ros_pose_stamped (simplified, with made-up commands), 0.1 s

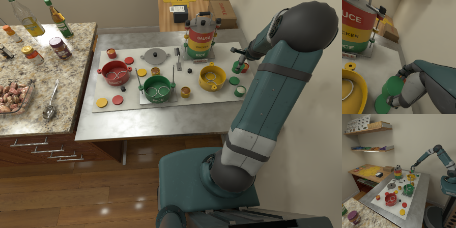R 614 -251 124, 4 9 -100, 83 -56 -1, 53, tips 15 12 124, 24 80 125, 6 81 125. Base. Head -4 62. Camera 4 168 764, 46 -3 -88, -7 -100 0
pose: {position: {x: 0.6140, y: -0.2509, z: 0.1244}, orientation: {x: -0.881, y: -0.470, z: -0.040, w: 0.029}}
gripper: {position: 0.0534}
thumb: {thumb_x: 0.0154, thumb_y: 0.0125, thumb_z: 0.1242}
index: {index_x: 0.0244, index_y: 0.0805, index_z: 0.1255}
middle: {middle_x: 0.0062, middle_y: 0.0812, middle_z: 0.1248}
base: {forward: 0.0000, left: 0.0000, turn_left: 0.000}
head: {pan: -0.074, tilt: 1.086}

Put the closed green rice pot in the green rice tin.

pose: {position: {x: 0.6241, y: -0.1932, z: 0.1361}, orientation: {x: -0.862, y: -0.505, z: -0.039, w: 0.040}}
gripper: {position: 0.0384}
thumb: {thumb_x: 0.0162, thumb_y: 0.0244, thumb_z: 0.1231}
index: {index_x: 0.0237, index_y: 0.0744, index_z: 0.1251}
middle: {middle_x: 0.0063, middle_y: 0.0756, middle_z: 0.1238}
base: {forward: 0.0002, left: 0.0000, turn_left: 0.000}
